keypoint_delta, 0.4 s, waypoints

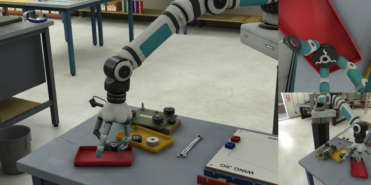R -105 638 1242, -10 99 -6, 99 10 -3, 38, tips 0 -27 147, 112 -36 129, 16 22 148, -16 21 148, -112 -37 129. Base. Camera 690, -1 35 94, 100 4 0

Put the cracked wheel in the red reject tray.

R500506499514502500485499501t500508496i500500500m494494497r505493497l500500500 B500500500
